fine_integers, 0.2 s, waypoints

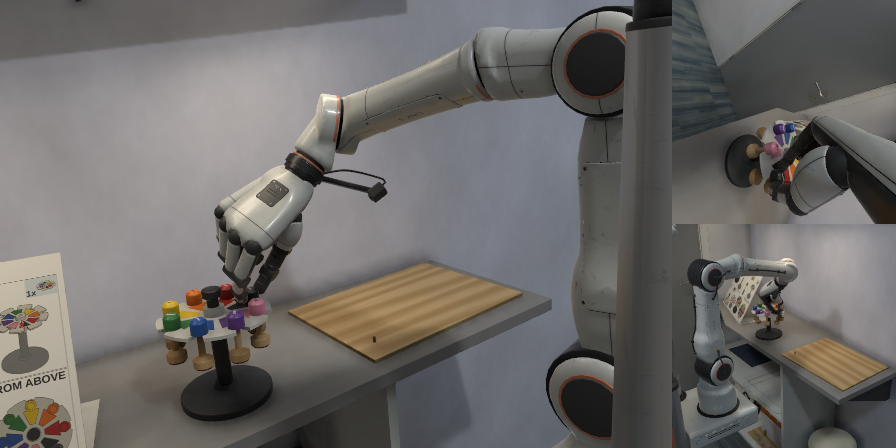R 517 238 160, 44 16 -88, -35 94 0, 9, tips 22 44 177, 22 85 179, 10 64 89, -15 61 80, -31 59 72. Base. Camera -257 548 469, 82 -51 -26, -55 -83 -10
51736,23789,16001,-4703,26189,1124,941,2169,4390,17685,2244,8527,17860,971,6395,8888,-1474,6114,7951,-3109,5925,7244,0,0,0

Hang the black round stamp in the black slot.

51736,23789,17001,-4676,26191,1132,1645,2155,3874,17690,2090,9433,17838,971,6301,9099,-1474,6014,8151,-3109,5825,7444,-2,23,3
